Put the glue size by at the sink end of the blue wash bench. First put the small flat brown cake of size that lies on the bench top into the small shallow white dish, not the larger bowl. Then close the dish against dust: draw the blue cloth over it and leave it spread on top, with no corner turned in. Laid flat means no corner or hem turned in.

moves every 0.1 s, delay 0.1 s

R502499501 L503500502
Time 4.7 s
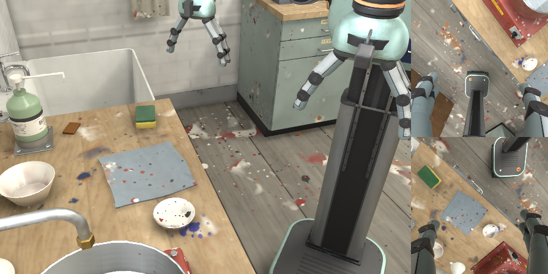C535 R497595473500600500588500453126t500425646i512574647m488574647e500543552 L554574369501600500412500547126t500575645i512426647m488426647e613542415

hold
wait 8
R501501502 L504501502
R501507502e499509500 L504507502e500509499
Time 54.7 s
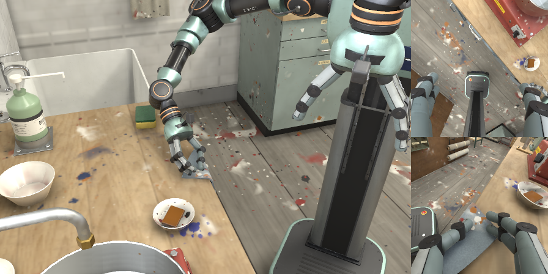C535 R495673460543557430429473435021t500481645i512518647m488518646e505598559 L554579370501600500412500547126t500575645i512426647m488426647e614546416

R479502504502502502500
R471502505502502503500 Le499504499
R466503506502503503500t500497501
R464504506502503502500t500499501
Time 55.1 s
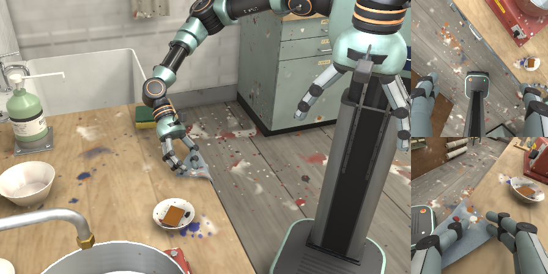C535 R486672461540559430428474436027t500474647i512518647m488518647e505602557 L554579370500600500412500547126t500575645i512426647m488426647e613547415

R464504504502503503500t500504499i500498499m500498499
R464504502502503503500t500509497i500495498m500495498
R463503500503503503500t500510497i500494498m500494498
R464502498503503503500
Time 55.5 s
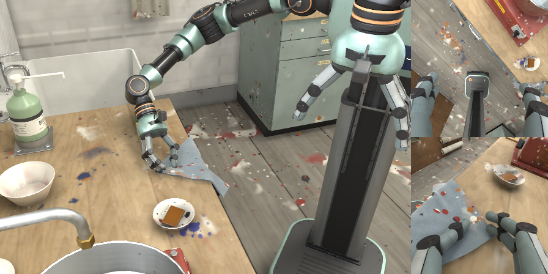C535 R471673462537562430425475438019t500480645i512516646m488515646e505609550 L554579370501600500412500547126t500575645i512426647m488426647e613547416

R465501496502504503500t500502500i500498500m500498500
R466500496503504503500
R466500495504504503500t500499501i500500501
R467501494505505503500t500499501
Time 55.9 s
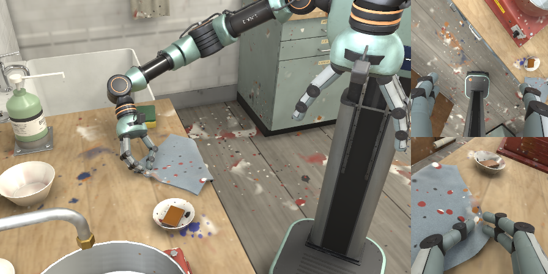C535 R455673460531566431423475441011t500484644i512513645m488511645e503614537 L554579370501600500412500547126t500575645i512426647m488426647e613547415

R469501492506505503500t500498501i500501501m500502502
R470501492507504503500
R473501492506504503500
R478501494505504503500m500501501
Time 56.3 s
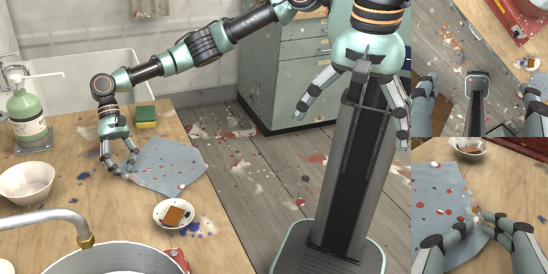C535 R442673457525571435421477444013t500483645i512514646m488512646e500612521 L554579370501600500412500547126t500575645i512426647m488426647e613547415

R483501496504503503500
R488502497504502502500
R494502499
hold
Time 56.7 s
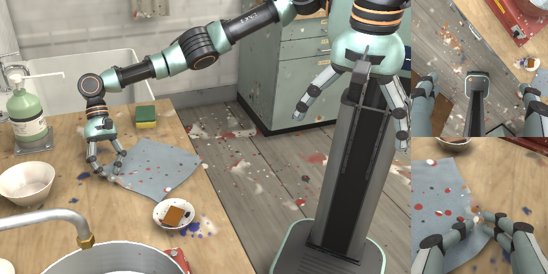C535 R436673455522575438419478445013t500482645i512514646m488511646e497607511 L554579370501600500412500547126t500575645i512426647m488426647e613547415

hold
hold
R504491501499502499500t500499500i500501500m500503500
R508480499498504497500t500495501i500506501m500508501
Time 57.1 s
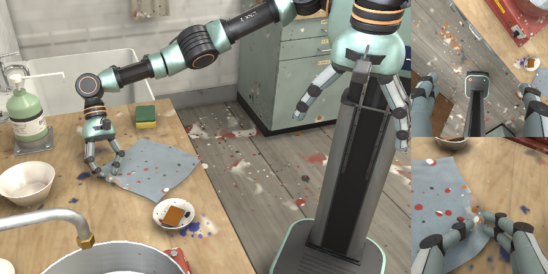C535 R435673455521575438419478446013t500482645i512514646m488512646e497608513 L554579370501600500412500547126t500575645i512426647m488426647e613547415

R519478494497504496500t500490501i500513501m500514501
R531482490496503495500t500489500i500514500m500515500
R541488486495503495500m500511500
R545493484495503496500
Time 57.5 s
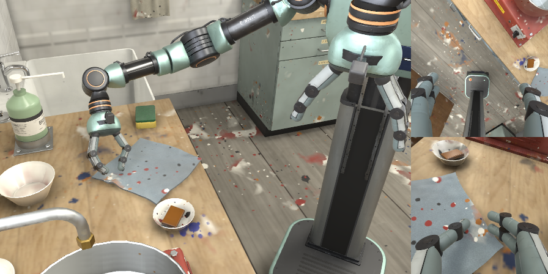C535 R444666451523572434415481451035t500473646i512525647m488525647e501613530 L553579370501600500412501547126t500575645i512426647m488426647e613547415

R546498483495502496500t500498500
R544500483495501496500
R536505486496500497500
R528512489497500498500
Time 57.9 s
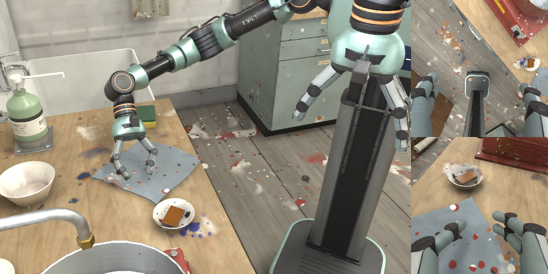C535 R462665444524566429413483454042t500470645i512529647m488529646e505615541 L554579369501600500412500547126t500575645i512426647m488426647e613547415

R519515493
R511514496
R506511499
R503509500
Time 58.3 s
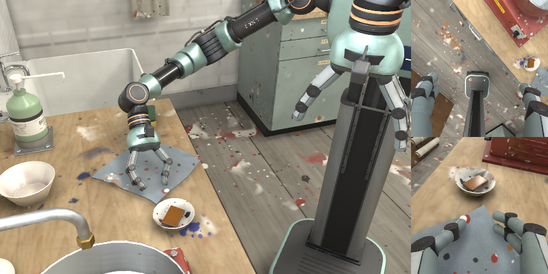C535 R468672441525565428412483455042t500470645i512529647m488529646e508619540 L554579370501600500412500547126t500575645i512426647m488426647e613547415

R502505501
hold
hold
hold
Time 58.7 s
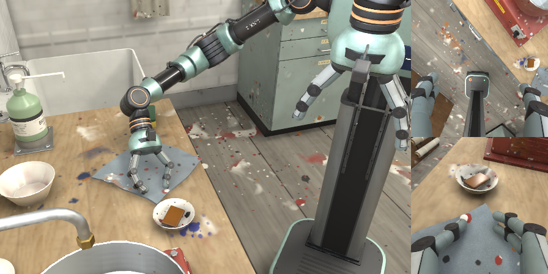C535 R469673441525564428412483455041t500471645i512529647m488529646e509620539 L554579370501600500412500547126t500575645i512426647m488426647e613547415

R500503501500500501500t500504501i500494500m500494500
Rt500511501i500488500m500488500
R501503501500499502500i500488500
R501503500499498503500t500512500i500488500m500488500
R501503501499497503500t500506498i500495499m500494499
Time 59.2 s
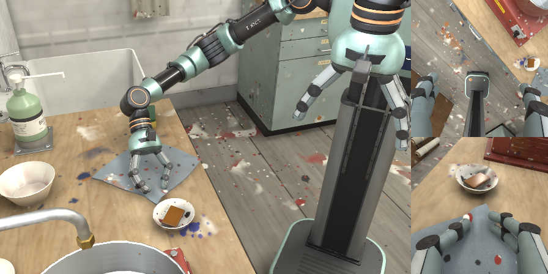C535 R469673441525564428413482454023t500480646i512519647m488522647e509620539 L554579370501600500412500547126t500575645i512426647m488426647e613547415

R501503501499497503500t500517493i500487495m500484495
R502503501500497503500t500526486i500480491m500476490
R503502502500497504500t500524487i500480491m500475490
R503502503499496504500t500515492i500486494m500482493
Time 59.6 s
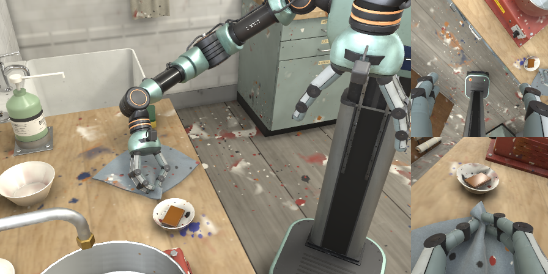C535 R468673440525564428416477450000t500495641i512508643m488512644e509620539 L554579370501600500412500547126t500575645i512426647m488426647e613547415

R502502502499496504500t500512494i500488495m500486495
R502502502499496504500t500510495i500490496m500487496
R502502502499496504500t500509496i500491497m500489496
Rt500507497i500492497m500490497
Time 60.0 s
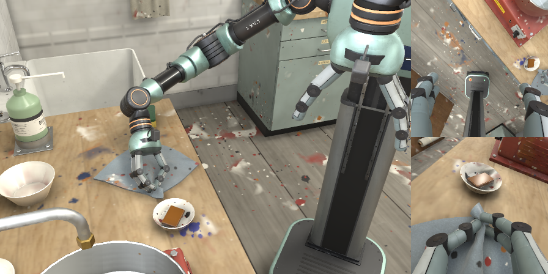C535 R469673441525564427421470447000t500494641i512508644m488511645e509620540 L554579370501600500412500547126t500575645i512426647m488426647e613547415

R502501501500499501500t500506498i500493498m500491497
Rt500505499i500495499m500493498
Rt500503499i500496499m500494498
Rt500504499i500495498m500493498
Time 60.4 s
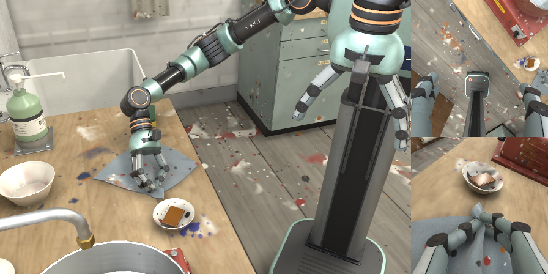C535 R469673441525564427422468446000t500494642i512508645m488511646e509620540 L554579370501600500412500547126t500575645i512426647m488426647e613547415

Rt500507497i500493497m500491497
Ri500492497m500490497
hold
R502500501t500508497
R502497500
R502494500m500490496
R502488499i500491496m500489496
R502483499t500509496
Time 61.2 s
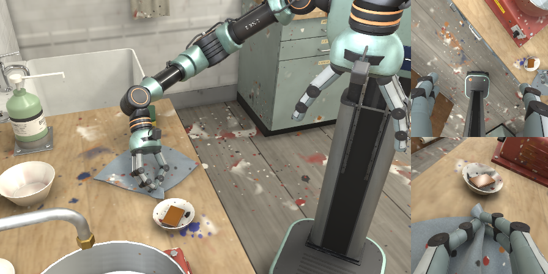C535 R469671441525564428422469445000t500494643i512508645m488511646e508619541 L553579369501600500412500547126t500575645i512426647m488426647e613547415

R502480498
R503481498
R502487498
hold
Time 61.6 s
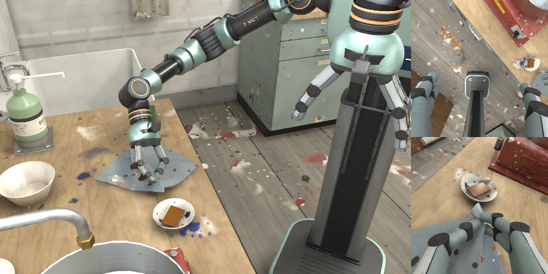C535 R469664440525565428422469445000t500494643i512508645m488511646e506615542 L554579370501600500412500547126t500575645i512426647m488426647e613547415

hold
hold
hold
R504494497
R506489491
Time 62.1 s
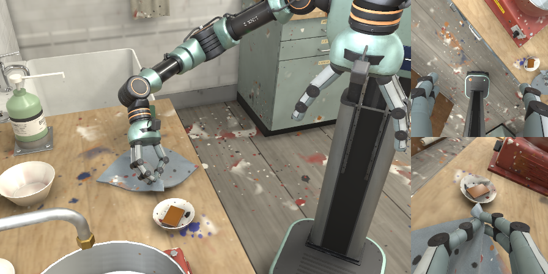C535 R469664439525564428422469445000t500494643i512508645m488511646e506616542 L553579370501600500412500547126t500575645i512426647m488426647e613547415

R510486483
R514487476500499499500
R518490470501498498500
R521494466
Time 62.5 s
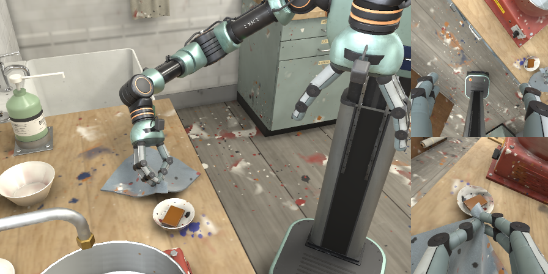C535 R474659430527564428423470444000t500494643i512508645m488511646e507620535 L554579370501600500412500547126t500575645i512426647m488426647e613547415

R523497464501499499500
R523499466501498498500
R523500466
R523502466500498498500
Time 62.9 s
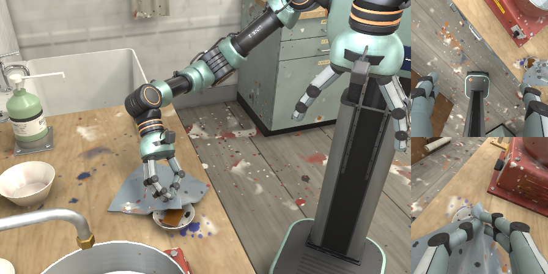C535 R483659415530565430423473442000t500494643i512508645m488511646e513629520 L553579369501600500412500547126t500575645i512426647m488426647e613547415

R523505467501498498500
R521508469
R519512473501499499500
R515515479500499499500
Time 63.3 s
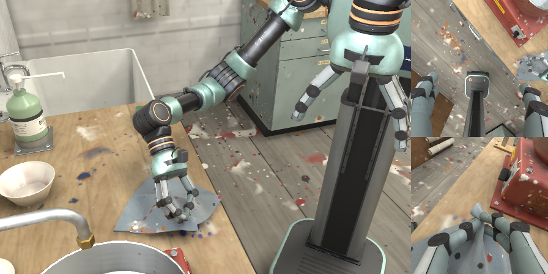C535 R491663401533565431424476440000t500494643i512508645m488511646e519633506 L554579369501600500412500547126t500575645i512426647m488426647e613547415

R511516485500499499500
R509515489
R506512493
R505508495
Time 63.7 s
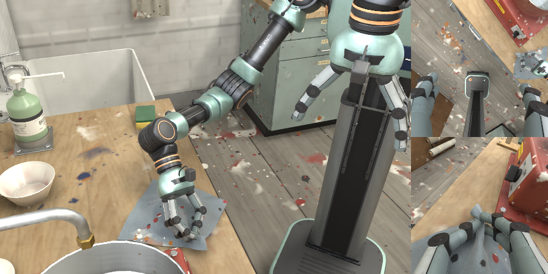C535 R495670396535564432424477439000t500494643i512508645m488510646e523635500 L553579369501600500412500547126t500575645i512426647m488426647e613547415

R503504497
hold
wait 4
R500499501
hold
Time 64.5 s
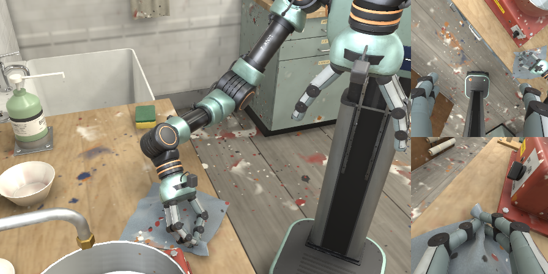C535 R495671395535564432424476439000t500494643i512508645m488510646e523635499 L553579369501600500412500547126t500575645i512426647m488426647e613547415

hold
hold
hold
R501501501t500505497i500495498m500493497
R501504501t500489502i500510501m500508500
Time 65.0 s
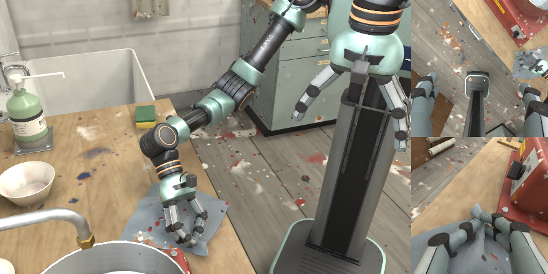C535 R495672395535564432424476439000t500494643i512508645m488511646e523635499 L553579369501600500412500547126t500575645i512426647m488426647e613547415

R501504500t500470503i500527502m500525501
R502502500t500465502i500531501m500528501
R502501501t500470501i500526500m500531500
R502503502t500476499m500517499
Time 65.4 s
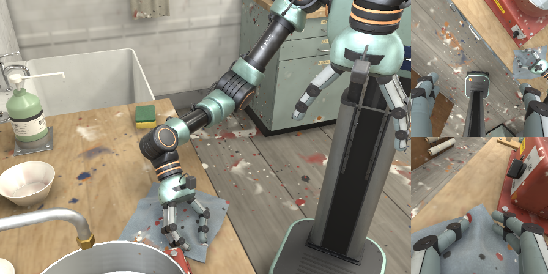C535 R495672395535564431424476439050t500468645i512535647m488536647e523635498 L554579370501600500412500547126t500575645i512426647m488426647e613547415

Rt500480499m500507499
R502503502501501500500t500481499
R502502502502502499500t500484500m500499500
R502499502502502498500t500486500
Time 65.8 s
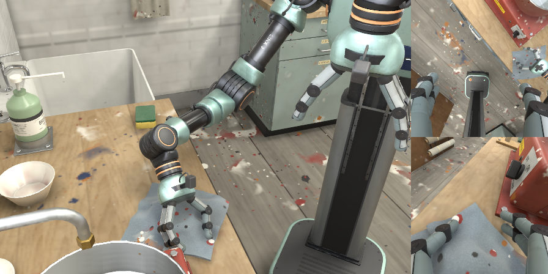C535 R495672395535564432423478440071t500454644i512541646m488543646e523635498 L554579370501600500412500547126t500575645i512426647m488426647e613547415

R502494503t500490501
R502487504t500495501
R501477505t500500501
R501469507t500509501
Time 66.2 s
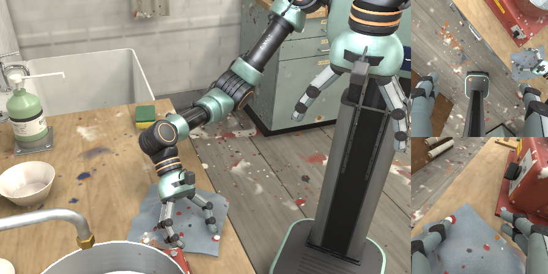C535 R495667396535565432422479441080t500445645i512542646m488543646e522634500 L553579369501600500412500547126t500575645i512426647m488426647e613547415

R499463512499500500500t500511500
R496459519t500510500
R491460529497500499500
R488463537496500498500
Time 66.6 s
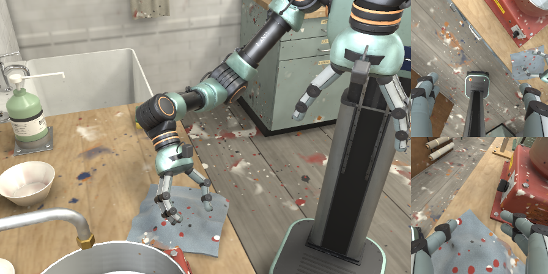C535 R492652404535563431422478441069t500456645i512542646m488543646e516631509 L554579369501600500412500547126t500575645i512426647m488426647e613547415

R485468545495500497500
R484473548495499497500
R485479543496499497500
R487482536497500498500
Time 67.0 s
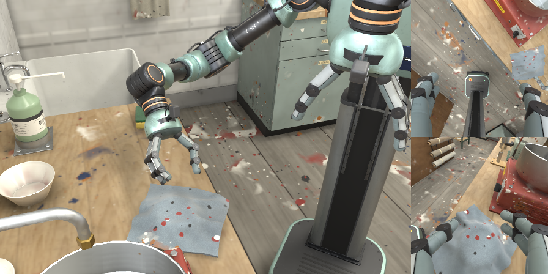C535 R486640422537558427421478443068t500457645i512542646m488543646e505618532 L553579370501600500412500547126t500575645i512426647m488426647e613547415

R491486528497500498500
R494489521
R497493511
R500497504
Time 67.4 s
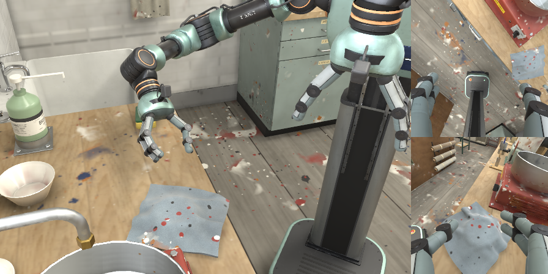C535 R482636431538555426421478443068t500457645i512542646m488543646e501606543 L554579370501600500412500547126t500575645i512426647m488426647e613547415

hold
hold
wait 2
R502498502
hold
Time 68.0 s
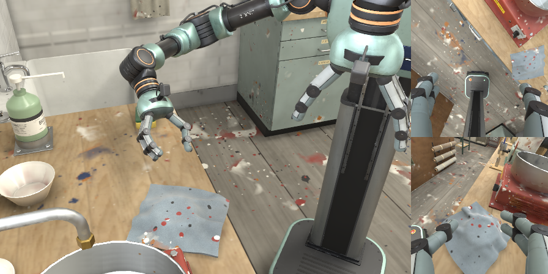C535 R482636431538555426421478443068t500457645i512542646m488543646e501606543 L553579370501600500412500547126t500575645i512426647m488426647e613547415

hold
hold
R507503493t500508500i500492500m500491500
R512508484500500501500t500512500i500488500m500488500
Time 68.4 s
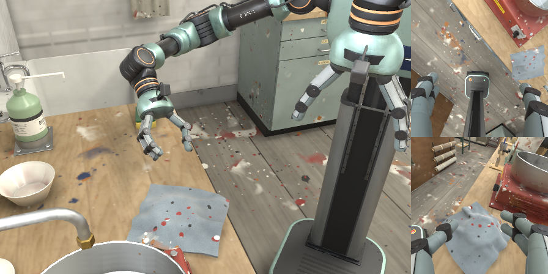C535 R483636430538555426421478443066t500458645i512541646m488541646e501607542 L553579370501600500412500547126t500575645i512426647m488426647e613547415

R518514473501500501500t500512500i500488500m500488500
R522518465502499502500t500512500i500488500m500488500
R525521460502499503500t500512500i500488500m500488500
R525521460502500503500t500512500i500488500m500489500
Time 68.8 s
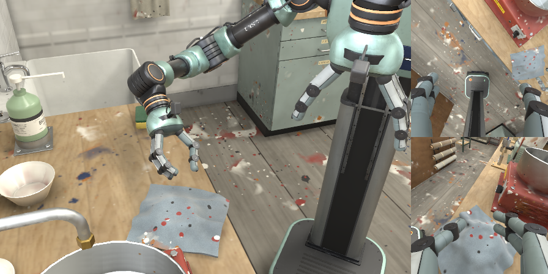C535 R491644416538557427422477442036t500473645i512526647m488527646e509625526 L553579369501600500412500547126t500575645i512426647m488426647e613547415

R524520462502500502500t500503500i500497500m500498500
R523520465502500502500t500513496i500490497m500490497
R521522469502500502500t500502500i500498500m500499500
R517524475502500502500t500511497i500491498m500491498
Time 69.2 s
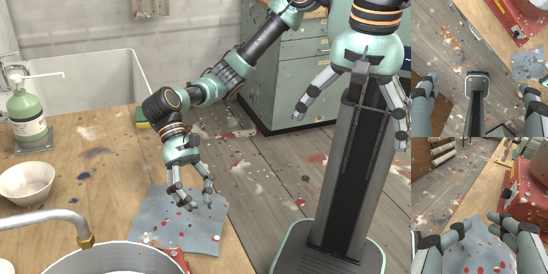C535 R500654401536560429423477441016t500484643i512517645m488518645e520635509 L554579369501600500412500547126t500575645i512426647m488426647e613547415

R511525482502500502500t500497502i500501502m500501502
R508527489501500502500t500504499i500497499m500497499
R504525495501500502500t500495502i500503501m500502501
R503523499m500501501
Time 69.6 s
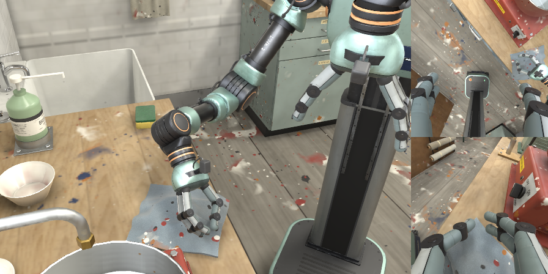C535 R503665395535562430424476440013t500485644i512515646m488516645e526638502 L554579369501600500412500547126t500575645i512426647m488426647e613547415

R502518500501500501500i500503501
R502515500
R501511500501500501500
R500508500t500499500
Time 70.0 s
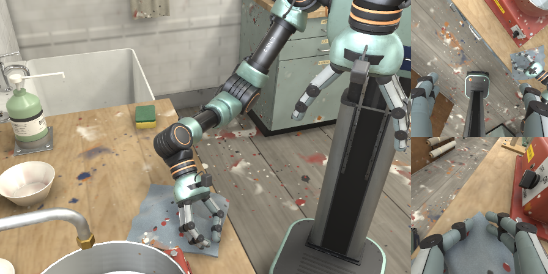C535 R503672395535564431424476439019t500482645i512517646m488518647e528639501 L553579370501600500412500547126t500575645i512426647m488426647e613547416

R499503497
R497502495
R496502492
R496501492
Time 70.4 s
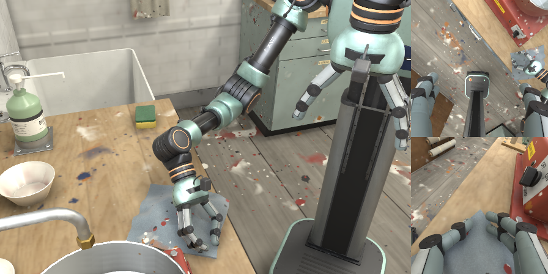C535 R502673393535564431424476439019t500481645i512518646m488518647e528637498 L554579370501600500412500547126t500575645i512426647m488426647e613547416

R498496495t500499501
R500491499
R501491500t500499501
hold
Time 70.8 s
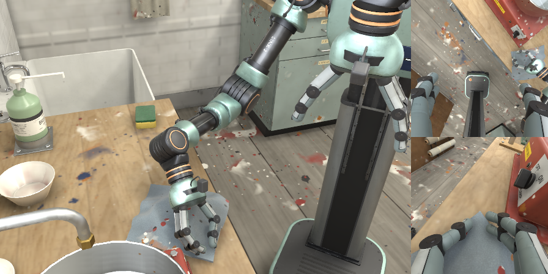C535 R501671392535564431424476439020t500480646i512518646m488518647e527637497 L553579369501600500412500547126t500575645i512426647m488426647e613547415

hold
Rt500501499
hold
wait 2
R501498500
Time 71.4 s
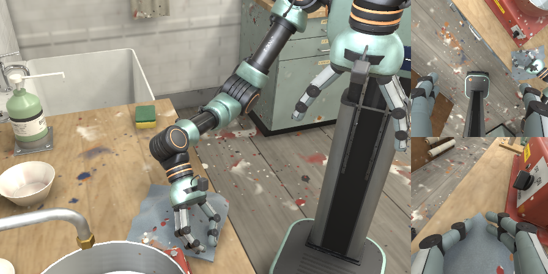C535 R501671391535564431424476440019t500481645i512518646m488518647e527637497 L553579369501600500412500547126t500575645i512426647m488426647e613547415

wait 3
R501497501t500491500i500509500m500509500
R501494501500499501500t500483500i500517500m500517500
R501489502t500477500i500523500m500523500
R501484503
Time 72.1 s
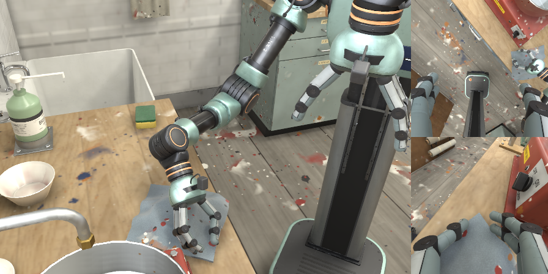C535 R501669392535564432425476439047t500467645i512531647m488531647e526636497 L553579369501600500412500547126t500575645i512426647m488426647e613547416

R501477505
R500470507t500496500
R499463512
R497459518499500499500
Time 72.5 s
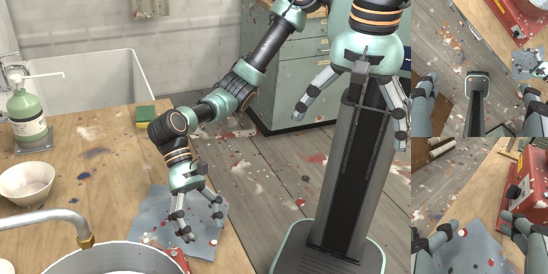C535 R500657394535564432425476439067t500457645i512541647m488541647e523635500 L553579369501600500412500547126t500575645i512426647m488426647e613547416

R492459528497500498500
R489464537496500497500
R485468545495500497500
R485474546495499498500
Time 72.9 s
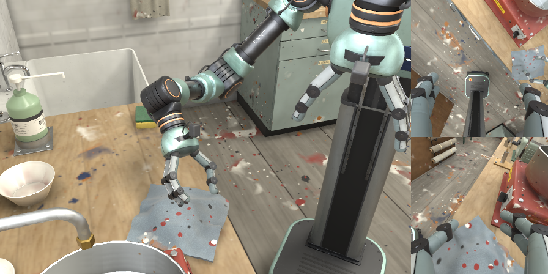C535 R495642409536560429424475441068t500457645i512541647m488542647e512629517 L553579369501600500412500547126t500575645i512426647m488426647e613547416

R486479543496499498500
R488482537497500498500
R491485528497500498500
R494489520
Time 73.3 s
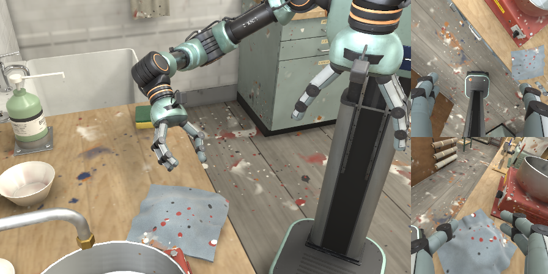C535 R490635424538556426423474442068t500457645i512541647m488542647e503613538 L554579370501600500412500547126t500575645i512426647m488426647e613547415

R498494512
hold
hold
hold
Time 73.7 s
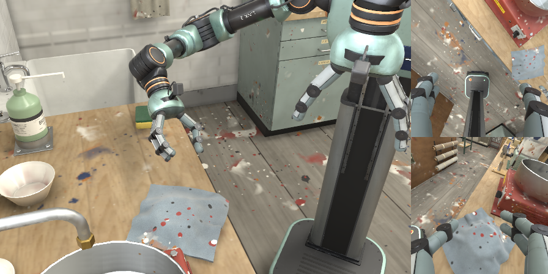C535 R489633427538555426423474442068t500457645i512541647m488542647e501608542 L554579369501600500412500547126t500575645i512426647m488426647e613547415

hold
R501498501
hold
hold
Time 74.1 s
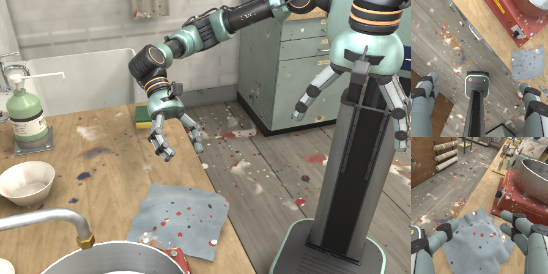C535 R489633427538555426423474441068t500457645i512541647m488542647e501608542 L553579370501600500412500547126t500575645i512426647m488426647e613547415

hold
hold
hold
hold
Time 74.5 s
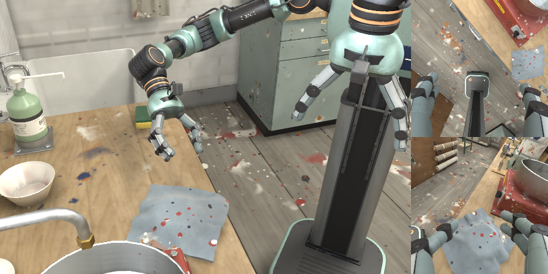C535 R489633427538555426423474441068t500457645i512541647m488542647e501608542 L553579370501600500412500547126t500575645i512426647m488426647e613547415

done
